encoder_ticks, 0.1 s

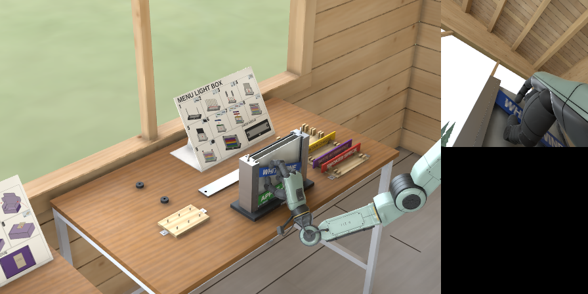R joints 28 27 39 -141 -85 146, 583 -450 150, 25 -96 11, -24 5 97, 18, tips 22 31 129, 23 80 131, 8 55 76, -13 51 67. Torso joints 652. Base. Camera 1550 1085 1344, -39 -76 -52, -89 46 -1
2363,2359,2490,445,1081,3706,18,22,31,129,23,80,131,8,55,76,-13,51,67,652,0,0,2048

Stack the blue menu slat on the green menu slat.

2369,2361,2464,423,1082,3699,3,22,38,125,24,70,127,8,55,75,-13,52,67,652,0,0,2048
